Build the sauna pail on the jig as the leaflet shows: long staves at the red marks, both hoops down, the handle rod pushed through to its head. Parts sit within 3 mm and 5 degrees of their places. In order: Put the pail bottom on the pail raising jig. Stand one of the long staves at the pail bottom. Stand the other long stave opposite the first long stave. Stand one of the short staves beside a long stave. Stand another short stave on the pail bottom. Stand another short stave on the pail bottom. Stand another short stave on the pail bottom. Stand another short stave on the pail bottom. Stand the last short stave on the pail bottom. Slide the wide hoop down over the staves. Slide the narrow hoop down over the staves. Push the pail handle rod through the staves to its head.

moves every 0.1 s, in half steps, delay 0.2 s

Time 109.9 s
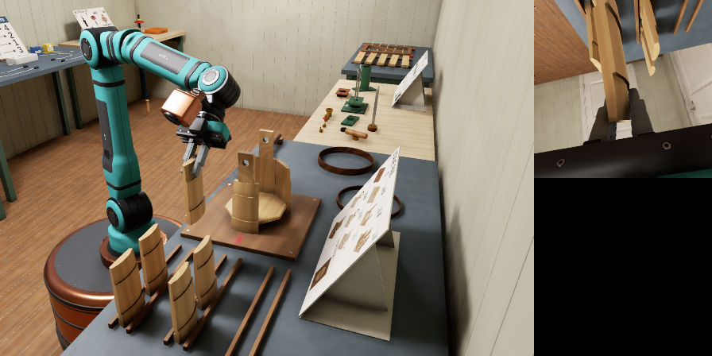C527 R463610464476566429595500468016

R641512522
R637516538
R632516554
R624516570
R616516584
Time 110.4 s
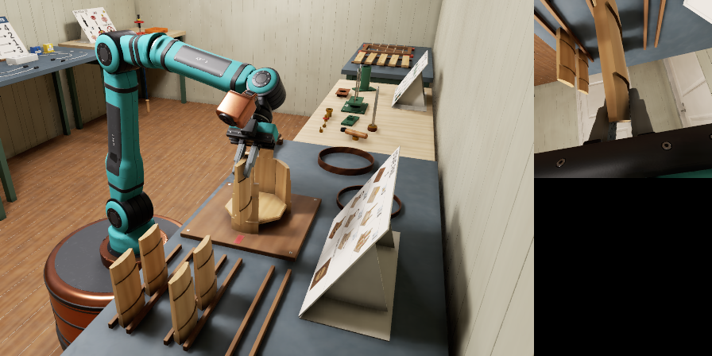C527 R492613469476566429595500468016

R604516598
R597516607
R589518612
R584524614
R574546606
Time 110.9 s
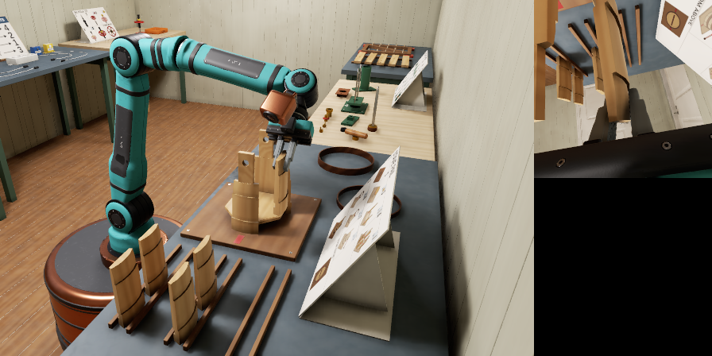C527 R513617489476566429595500468016

R562566595
R533584568
R505590541
R482572520
R475548512
